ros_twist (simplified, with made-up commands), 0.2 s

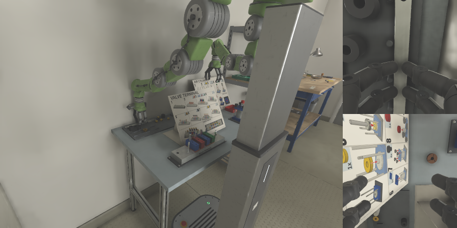R 482 -434 283, 0 0 -100, -100 0 0, 81, tips 18 -49 147, 18 49 147, -18 49 147, -18 -49 147. L 601 167 28, 0 0 -100, 100 -1 0, 3, tips 19 9 144, 18 -10 145, -18 -10 145, -18 11 145. Base. Camera -329 688 551, 69 -60 -40, -64 -77 4

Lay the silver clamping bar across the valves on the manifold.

right_twist: {linear: {x: -0.002, y: 0.001, z: 0.000}, angular: {x: 0.00, y: 0.00, z: 0.00}}
right_gripper: {position: 0.082}
right_thumb: {thumb_x: 0.000, thumb_y: 0.000, thumb_z: 0.000}
right_index: {index_x: 0.000, index_y: 0.000, index_z: 0.000}
right_middle: {middle_x: 0.000, middle_y: 0.000, middle_z: 0.000}
right_ring: {ring_x: 0.000, ring_y: 0.000, ring_z: 0.000}
left_twist: {linear: {x: -0.001, y: -0.023, z: 0.002}, angular: {x: 0.00, y: 0.00, z: 0.00}}
left_gripper: {position: 0.000}
left_thumb: {thumb_x: 0.000, thumb_y: 0.000, thumb_z: 0.000}
left_index: {index_x: 0.000, index_y: 0.000, index_z: 0.000}
left_middle: {middle_x: 0.000, middle_y: 0.000, middle_z: 0.000}
left_ring: {ring_x: 0.000, ring_y: 0.000, ring_z: 0.000}
cmd_vel: {linear: {x: 0.000, y: 0.000}, angular: {z: 0.00}}
